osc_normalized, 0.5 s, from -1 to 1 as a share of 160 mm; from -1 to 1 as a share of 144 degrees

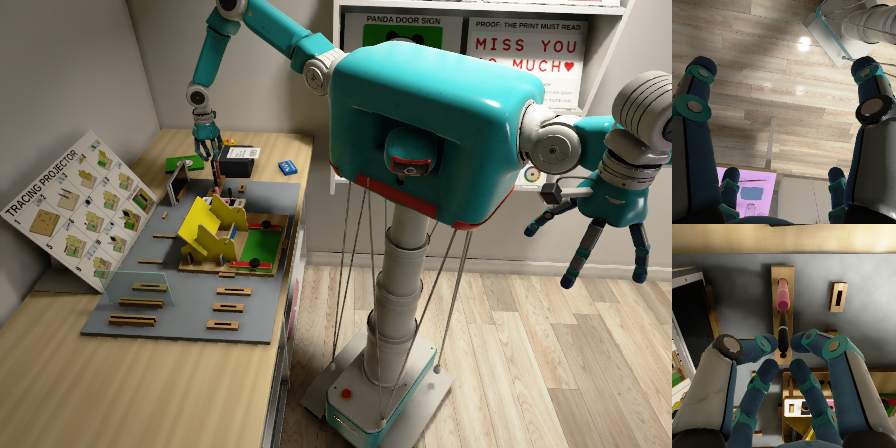R 134 -682 156, -1 1 -100, 16 99 1, 19, tips 0 -16 123, 17 0 123, 0 16 124, -16 0 124. L 265 390 464, 0 0 -100, 0 -100 0, 126, tips 0 73 123, 73 0 123, 0 -73 123, -73 0 123. Base. Camera 829 377 862, -61 -47 -63, -62 78 2

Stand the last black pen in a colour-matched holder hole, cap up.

[0.002, 0.002, -0.134, 0.000, 0.000, 0.000, 1.00, 0.000, 0.047, 0.000, -0.048, 0.000, -0.004, 0.000, -0.049, -0.004, 0.049, 0.000, -0.004, 0.000, 0.000, 0.000, 0.000, 0.000, 0.000, -1.00, 0.000, 0.000, 0.000, 0.000, 0.000, 0.000, 0.000, 0.000, 0.000, 0.000, 0.000, 0.000, 0.000, 0.000, 0.000]
